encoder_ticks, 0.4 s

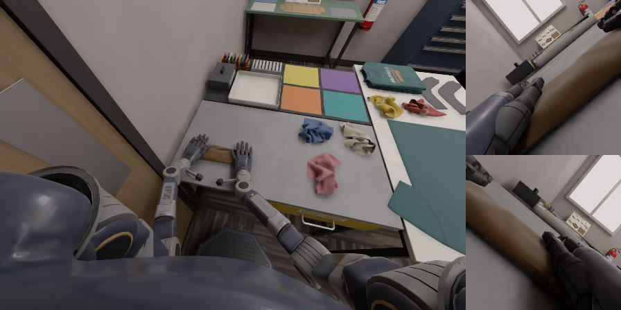R joints -23 13 -29 58 -72 -36 94, 510 66 723, 48 9 -87, 86 15 49, 29, tips 56 104 74, 27 143 97, 4 153 102, -18 145 98, -40 123 85. L joints -19 -2 42 71 80 -29 -90, 511 276 725, 49 -7 -87, -86 12 -49, 30, tips 55 -104 75, 27 -143 97, 4 -154 102, -18 -146 97, -40 -123 85. Torso joints 615. Base. Head 12 58. Camera 98 15 1462, 52 11 -85, 21 -98 0
1792,2190,1716,2703,1227,1640,3120,29,56,104,74,27,143,97,4,153,102,-18,145,98,-40,123,85,1833,2022,2523,2857,2956,1713,1022,30,55,-104,75,27,-143,97,4,-154,102,-18,-146,97,-40,-123,85,615,0,0,2048,2184,2708

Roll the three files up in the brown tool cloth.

1793,2216,1720,2673,1232,1652,3125,30,56,103,75,27,144,97,4,153,102,-18,144,98,-40,122,86,1845,2061,2533,2827,2927,1704,1014,30,56,-104,75,28,-143,97,4,-153,102,-18,-147,96,-39,-123,85,615,0,0,2048,2183,2707
